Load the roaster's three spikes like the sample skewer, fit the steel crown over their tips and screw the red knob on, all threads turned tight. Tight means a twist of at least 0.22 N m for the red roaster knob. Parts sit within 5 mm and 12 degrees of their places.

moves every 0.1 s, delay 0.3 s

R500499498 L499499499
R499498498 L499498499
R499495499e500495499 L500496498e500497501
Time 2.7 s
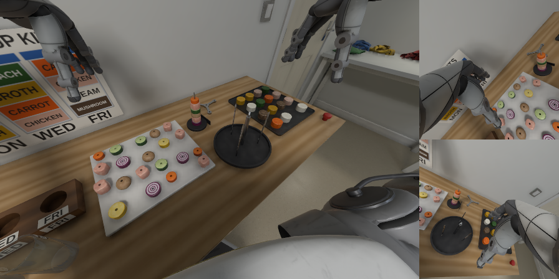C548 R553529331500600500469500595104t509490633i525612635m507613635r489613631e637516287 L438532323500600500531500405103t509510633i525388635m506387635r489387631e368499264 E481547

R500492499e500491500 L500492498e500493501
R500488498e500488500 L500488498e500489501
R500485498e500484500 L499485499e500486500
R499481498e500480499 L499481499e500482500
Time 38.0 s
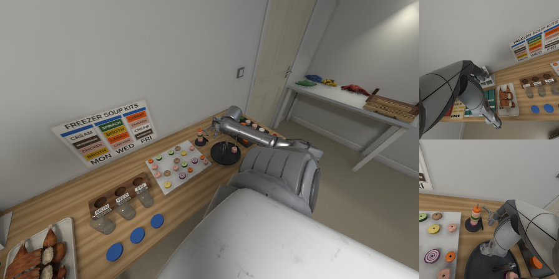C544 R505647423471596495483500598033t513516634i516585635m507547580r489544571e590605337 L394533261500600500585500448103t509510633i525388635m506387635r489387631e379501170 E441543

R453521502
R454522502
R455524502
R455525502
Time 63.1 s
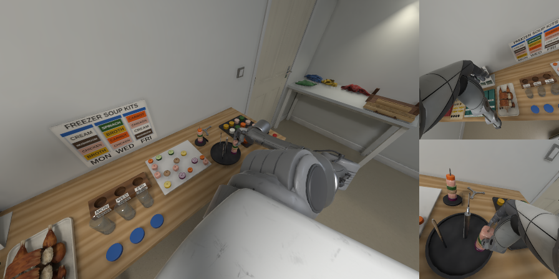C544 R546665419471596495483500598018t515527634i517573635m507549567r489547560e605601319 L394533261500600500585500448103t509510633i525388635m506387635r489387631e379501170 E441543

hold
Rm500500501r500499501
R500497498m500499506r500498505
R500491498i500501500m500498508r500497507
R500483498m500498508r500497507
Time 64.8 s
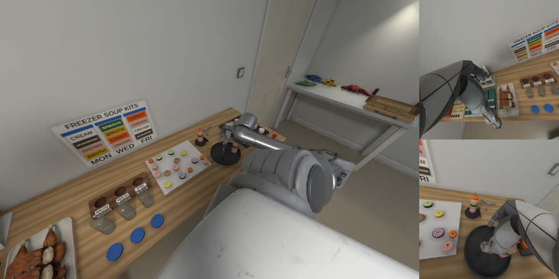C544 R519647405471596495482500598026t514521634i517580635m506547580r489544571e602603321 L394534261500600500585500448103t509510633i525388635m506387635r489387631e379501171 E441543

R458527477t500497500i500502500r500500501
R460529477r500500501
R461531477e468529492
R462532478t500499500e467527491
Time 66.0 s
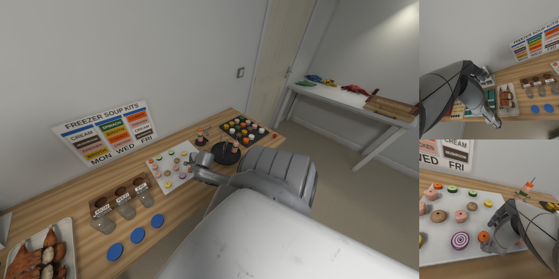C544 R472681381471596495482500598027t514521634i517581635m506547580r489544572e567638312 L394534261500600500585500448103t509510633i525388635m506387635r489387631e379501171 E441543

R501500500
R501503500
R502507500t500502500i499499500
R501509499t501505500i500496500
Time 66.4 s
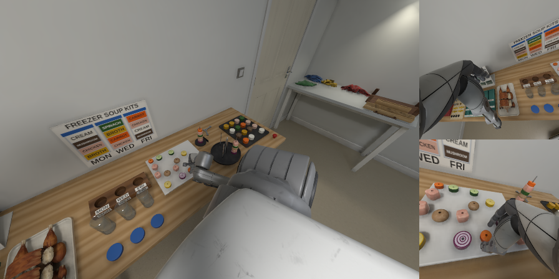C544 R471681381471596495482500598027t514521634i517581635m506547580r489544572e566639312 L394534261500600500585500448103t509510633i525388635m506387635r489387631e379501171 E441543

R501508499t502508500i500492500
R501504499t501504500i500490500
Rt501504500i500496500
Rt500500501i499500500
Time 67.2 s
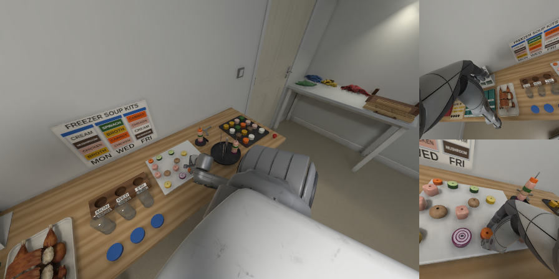C544 R472685381471596495482500598017t515527634i516574636m506547580r489544572e566639311 L394534261500600500585500448103t509510633i525388635m506387635r489387631e379501171 E441543

Rt500507499i500493499m500500497r500500497
Rt500504499i500497499m500500497r500500497
R500500500t500504499m500500497r500500497
Rt500504499m500500497r500501498
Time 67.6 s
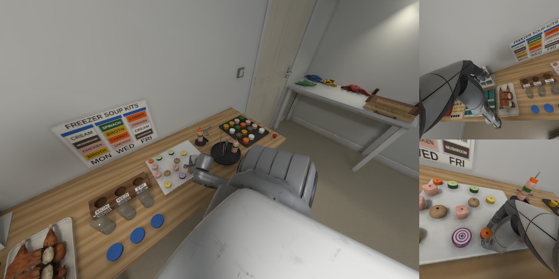C544 R472686381471596495482500598015t515528634i517572635m506547576r489544568e566639311 L394534261500600500585500448103t509510633i525388635m506387635r489387631e379501171 E441543

Rt500505499i500495499m500501498r500501498
Rt500507499i500494499m500501498
Rt500508499i500493499m500501498r500501498
R501497500t500510498i501491498m500501497r500501498
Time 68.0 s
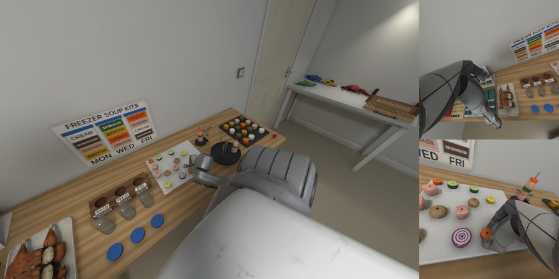C543 R472686381471596495482500598016t515528634i517573635m507547573r489544565e566639311 L394534261500600500585500448103t509510633i525388635m506387635r489387631e379501171 E441543

R502491500t501511498i502490498r500501498
R508482503t500509498i502491498m500500498r500501498
R516472507t500505499i501495499
R523465510t499504499i500496499m500499501r500500501e522483516
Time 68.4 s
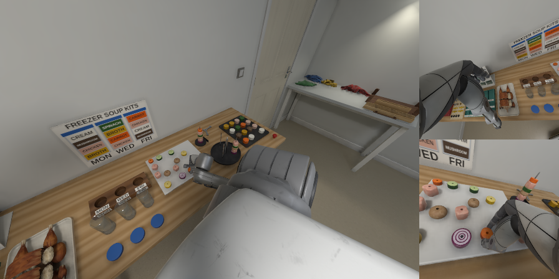C544 R472685381471596495482500598016t515528634i516572635m507548570r489546562e566639311 L394534261500600500585500448103t509510633i525388635m506387635r489387631e379501171 E441543

R528462513t499504499m500499502r500499502e526479518
R532463515t500505499m500500503e527476516
R533465517t500504499e528474514
R534467518t500504499r500500501e528473513
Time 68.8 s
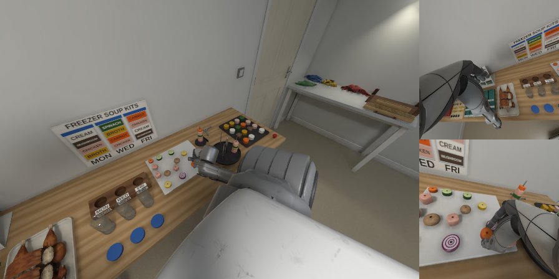C544 R479673385471596495482500598016t515528634i516573635m507548569r489546562e572635314 L394534261500600500585500448103t509510633i525388635m506387635r489387631e379500171 E441543

R536468518t500504499m500500501e528471511
R537471518t500504499e528470508
R539473519t500504499
R541476520t500504499
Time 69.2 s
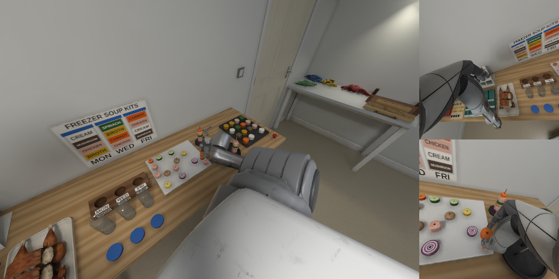C544 R493658392471596495482500598016t515528634i516573635m507548571r489545563e585623320 L394533261500600500585500448103t509510633i525388635m506387635r489387631e379500171 E441543

R542479520t500505499i501495499
R542483521t499506499i501494499
R543487521t499507499i501493499m500500499r500500499
R544492522t500509498i501491498m500501498r500501498
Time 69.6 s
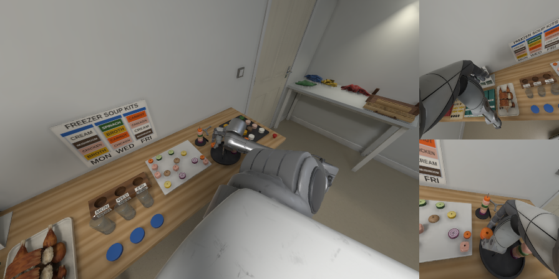C544 R510647401471596495482500598016t515528634i516573635m507548572r489545564e597610322 L394533261500600500585500448103t509510633i525388635m506387635r489387631e379501171 E441543

R545496522t500510498i501490498m500501497
R543501521t500511497i502489497r500501498
R540505519501501499500t500510497
R533507515t499510498m500500499
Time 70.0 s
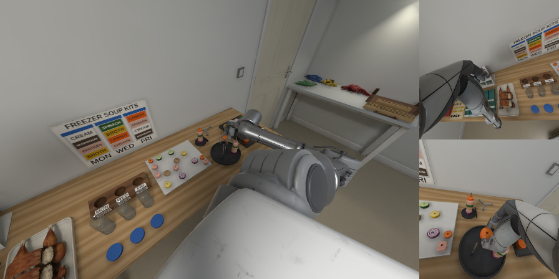C544 R529643411471596494482500598016t515528634i517572635m507548570r489546562e606598320 L394533261500600500585500448103t509510633i525388635m506387635r489387631e379501171 E441543

R521506510t500511498i501490498
R511503505t500511498
R505500501t500509498i500492498
Rt499505499i500495499
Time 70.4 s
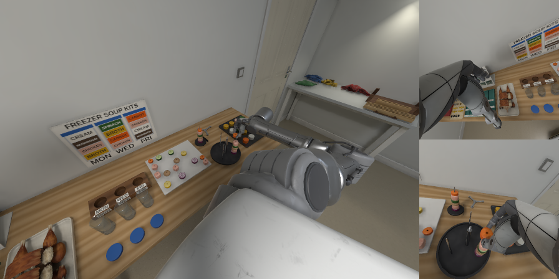C544 R544646418471596495483500598016t515528634i517571635m507549568r489547561e609592319 L394533261500600500585500448103t509510633i525388635m506387635r489387631e379501170 E441543

Rt499504499i500496499m500499502r500499501
R500499498t499504499m500499503r500499502
Rt499504499
Rt499504499m500500502r500499502
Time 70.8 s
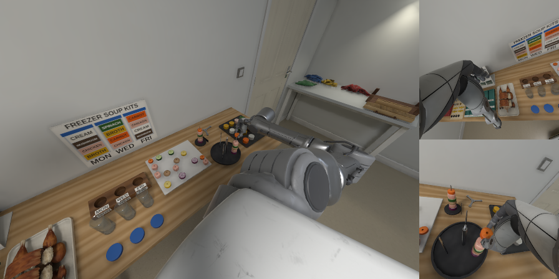C544 R546646419472596495483500598016t515528634i516572635m507549568r489547561e609591320 L394533261500600500585500448103t509510633i525388635m506387635r489387631e379501170 E441543

R500499498t499504499
Rt499504499m500500501
Rt499505499m500500501
Rt499505499
Rt499505499
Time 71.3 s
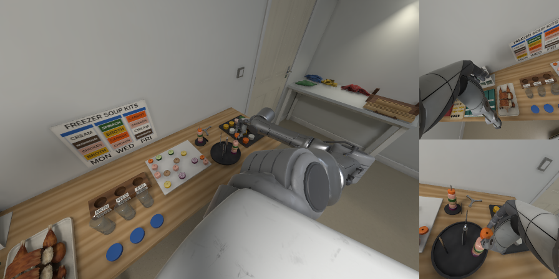C544 R546646419472596495483500598016t515528634i516573635m507548571r489545564e609591320 L394533261500600500585500448103t509510633i525388635m506387635r489387631e379501170 E441543

R500499498t499505499
R500502498t499505499
R500505498t499505499
R500508499500500501500t499505499
R500510499t499505499
R500516498t499505499
R500520498t499503499i500497499
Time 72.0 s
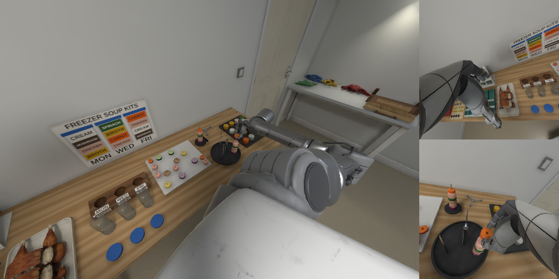C544 R546648419472596495483500598016t515528634i516573635m507547572r489545564e609592319 L394533261500600500585500448103t509510633i525388635m506387635r489387631e379501171 E441543

R501519499t500501500i500499500
R500514499500500500500t500499500i500501500
R500507498
Rt500499500i500501500
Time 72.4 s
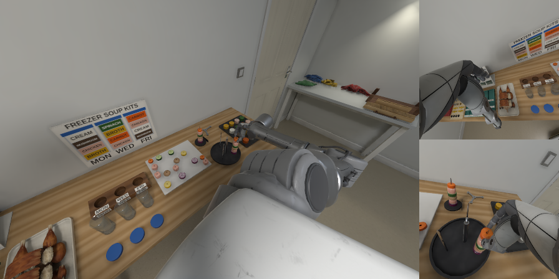C544 R546656419471596495483500598016t515528634i516573635m507547572r489545564e607596319 L394533261500600500585500448103t509510633i525388635m506387635r489387631e379501170 E441543

Rt500499500i500501500
Rt500497500i500503500
Ri500503500m500500501r500500501
Rm500500502r500499504
Rm500499506r500499506
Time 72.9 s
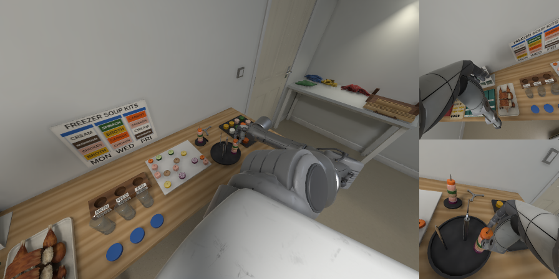C544 R546659419471596495483500598019t515526634i516575635m507548572r489545564e606598319 L394533261500600500585500448103t509510633i525388635m506387635r489387631e379501170 E441543

Rm500500506
R501498499m500500505r500500504
hold
Rm500500502
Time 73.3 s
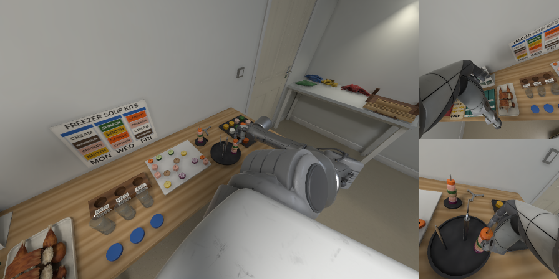C544 R546659419471596495483500598022t514524634i516577635m507547576r489544568e606599319 L394533261500600500585500448103t509510633i525388635m506387635r489387631e379501170 E441543

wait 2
R500492499
R499483498t500498500i500502500
R491473496500497500500t499495500i500506500
R481467493500494500500t499492500i500508500e506478511
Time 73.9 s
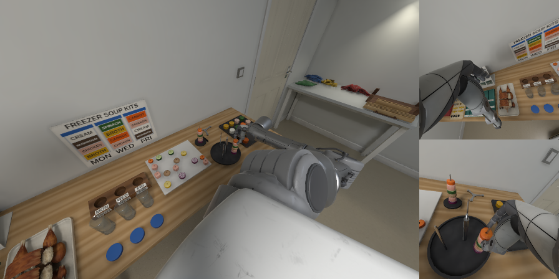C544 R546659419471596495483500598022t514524634i516578635m507547580r489544571e606598319 L394533261500600500585500448103t509510633i525388635m506387635r489387631e379501170 E441543

R468471489500491500500t499494500
R456481486500489500500
R450492485500488500500
R449502484500488500500t501503500i500498500
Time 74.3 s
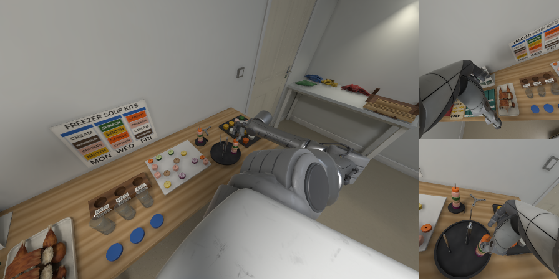C544 R542649418471596494479500598029t513519634i516583636m507547580r489544571e608592321 L394533261500600500585500448103t509510633i525388635m506387635r489387631e379501170 E441543

R450509484500488501500t501506500i500495500
R451513484500488501500t500499500i499500500
R452516484500488500500i500502500
R453520485500488500500
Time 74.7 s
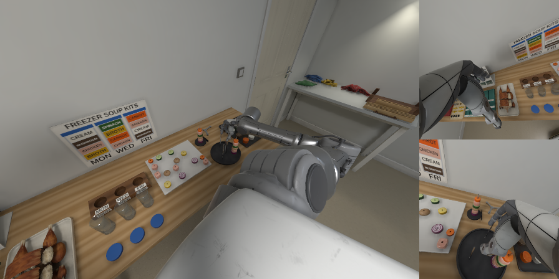C544 R522645412473596489462500593034t513517634i516585635m507547580r489544571e605592328 L394533261500600500585500448103t509510633i525388635m506387635r489387631e379501171 E441543

R455524486500488501500
R457528486500488501500
R461532487500489501500
R464536488500489500500
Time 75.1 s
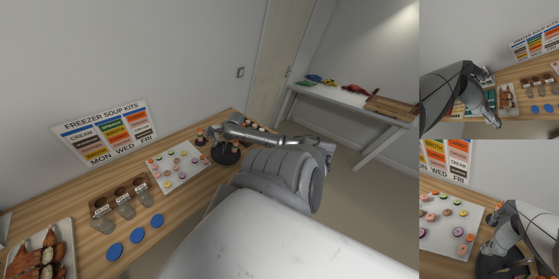C544 R501653406476596484446500584034t513516634i516585636m507547580r489544571e595598337 L394533261500600500585500448103t509510633i525388635m506387635r489387631e379501171 E441543

R471538490500489500500
R479538493500491501500
R489530495500495501500
R496519497501498500500
